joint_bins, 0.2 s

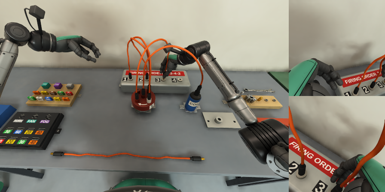R joints 47 23 -33 88 41 -72 27, 605 -83 115, -3 29 -96, 98 17 2, 21, tips 15 29 125, 24 64 125, 7 65 125, -10 41 62, -21 38 57. L joints 37 45 -9 97 82 -71 27, 552 224 237, -3 -72 -70, -100 8 -3, 23, tips 15 -28 124, 24 -66 125, 6 -66 125, -10 -40 66, -21 -39 59. Torso joints 305. Base. Camera 110 3 498, 66 2 -75, 3 -100 0

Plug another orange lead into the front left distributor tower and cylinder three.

129 128 128 128 128 127 128 55 128 128 128 128 129 129 128 128 128 128 128 129 128 128 129 128 128 128 128 128 128 128 60 128 128 128 128 128 128 128 128 128 128 128 128 128 128 128 128 128 128 128
